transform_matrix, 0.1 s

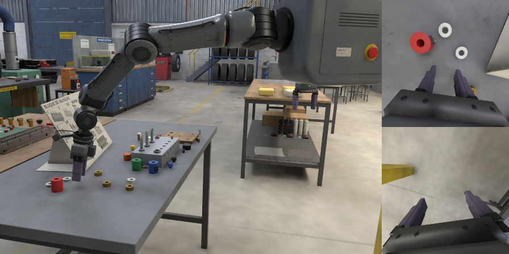R 518 -289 205, 0 0 -100, 0 100 0, 94. L 304 774 35, 4 15 -99, 97 -26 0, 44. Base. Camera -891 730 485, 93 -29 -23, -29 -96 2
right matrix: -1.000 0.001 0.000 0.518 0.001 1.000 0.000 -0.289 0.000 0.000 -1.000 0.205; gripper: 0.094
left matrix: 0.259 0.965 0.038 0.304 0.953 -0.261 0.152 0.774 0.157 -0.004 -0.988 0.035; gripper: 0.044
base: 0.000 0.000 0.000

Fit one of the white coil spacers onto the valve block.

left matrix: 0.261 0.965 0.038 0.304 0.953 -0.264 0.151 0.773 0.156 -0.004 -0.988 0.034
